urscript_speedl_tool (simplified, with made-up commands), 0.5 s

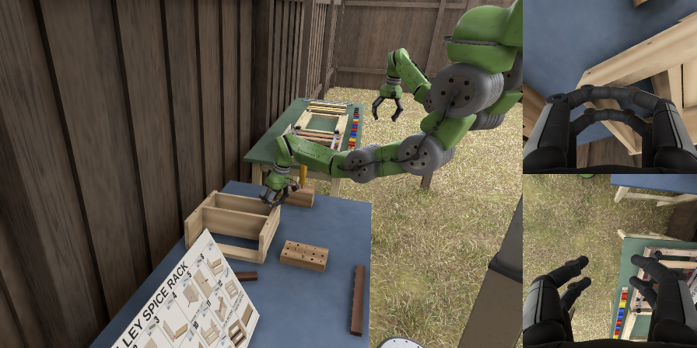R 575 445 1558, -3 100 5, -98 -4 18, 60, tips 19 -38 146, 18 38 147, -18 38 146, -18 -38 147. L 58 681 1148, -17 98 8, -69 -6 -73, 0, tips 18 5 127, 18 -5 127, -18 -5 130, -18 5 130. Base. Camera 790, 1 43 90, 100 -3 0

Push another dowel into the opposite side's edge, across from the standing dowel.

right: speedl(in_tool([0.001, -0.001, -0.001, 0.00, 0.00, 0.00]), a=5)
right: rq_move(134)
right: set_thumb([0.000, 0.000, 0.000])
right: set_index([0.000, 0.000, 0.000])
right: set_middle([0.000, 0.000, 0.000])
right: set_ring([0.000, 0.000, 0.000])
left: speedl(in_tool([0.003, 0.000, 0.013, 0.00, 0.00, 0.00]), a=5)
left: rq_move(254)
left: set_thumb([0.000, 0.001, 0.002])
left: set_index([0.000, 0.000, 0.003])
left: set_middle([0.000, 0.000, 0.000])
left: set_ring([0.000, 0.000, 0.000])
set_base([0.000, 0.000, 0.000])
